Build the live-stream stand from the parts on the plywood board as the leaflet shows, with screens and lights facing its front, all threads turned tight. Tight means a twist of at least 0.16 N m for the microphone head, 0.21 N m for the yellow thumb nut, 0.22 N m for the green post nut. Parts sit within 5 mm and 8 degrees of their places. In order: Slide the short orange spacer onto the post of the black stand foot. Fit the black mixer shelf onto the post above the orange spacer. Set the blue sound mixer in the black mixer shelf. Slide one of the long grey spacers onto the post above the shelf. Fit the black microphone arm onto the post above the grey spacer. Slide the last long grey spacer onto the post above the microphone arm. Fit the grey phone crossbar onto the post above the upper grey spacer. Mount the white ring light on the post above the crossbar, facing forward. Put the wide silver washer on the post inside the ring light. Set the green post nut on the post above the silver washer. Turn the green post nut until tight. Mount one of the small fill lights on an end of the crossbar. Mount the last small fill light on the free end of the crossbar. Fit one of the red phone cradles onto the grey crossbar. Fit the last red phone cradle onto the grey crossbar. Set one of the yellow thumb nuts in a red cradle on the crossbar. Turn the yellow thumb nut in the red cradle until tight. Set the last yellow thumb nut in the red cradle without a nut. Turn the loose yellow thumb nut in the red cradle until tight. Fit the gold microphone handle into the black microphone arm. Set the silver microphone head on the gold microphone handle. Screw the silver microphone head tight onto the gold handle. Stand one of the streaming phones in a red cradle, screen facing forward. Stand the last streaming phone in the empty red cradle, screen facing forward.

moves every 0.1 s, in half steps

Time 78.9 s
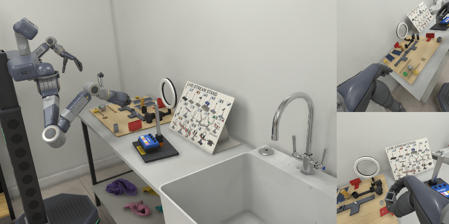C521 R425656706510570571599500485021t515529624i524565626m506565626r490543556l478542551e347667629 L323634834501598483400500491096t515512623i521394624m504394625r487393622l472396602e232627832

R531474448499536498500e517526531
R531474448500536500500e526524532
R533476447500536500500e531510523
R533476447500536500500
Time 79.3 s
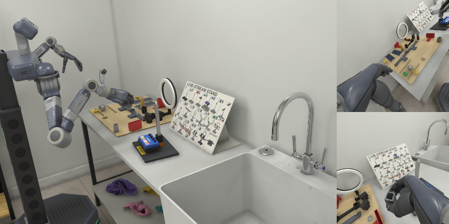C521 R433650695530570565591500459021t515529624i524565626m506565626r490543556l478542551e352671635 L323634834501598483400500491096t515512623i521394624m504394625r487393622l472396602e232627832

R535472445500536500500
R536472444500536500500
R538472442500536500500
R538470442499536498500e533466485
